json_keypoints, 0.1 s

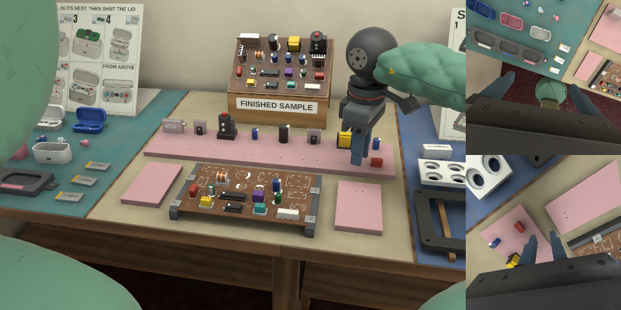R 729 -352 879, -1 0 -100, -90 44 1, 26. L 680 292 1086, 0 0 -100, 0 -100 0, 110. Camera -57 -213 1350, 85 12 -52, 12 -99 -4
{"right": {"points": [730.2, -351.6, 999.2, 750.2, -362.0, 879.1, 708.7, -341.4, 879.3]}, "left": {"points": [679.8, 291.9, 1206.2, 679.6, 227.0, 1086.1, 679.5, 357.0, 1086.2]}}

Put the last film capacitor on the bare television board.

{"right": {"points": [754.8, -386.1, 993.4, 777.7, -390.3, 873.4, 732.2, -381.5, 873.4]}, "left": {"points": [679.9, 291.4, 1206.2, 679.7, 226.6, 1086.1, 679.6, 356.6, 1086.3]}}
